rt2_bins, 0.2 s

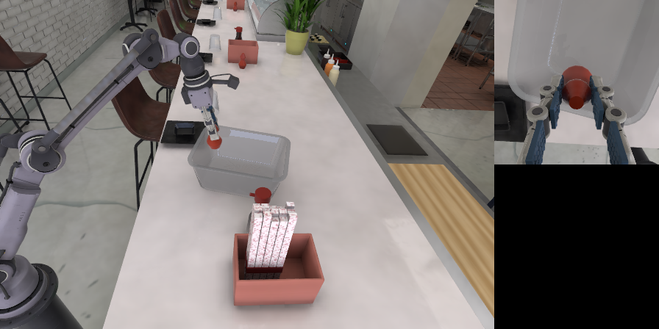R 560 -142 1231, 22 -15 -96, -70 -71 -5, 30. Camera 100 -630 1670, 61 47 -64, 66 -75 8

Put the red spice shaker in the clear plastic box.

0 130 128 118 129 131 127 190
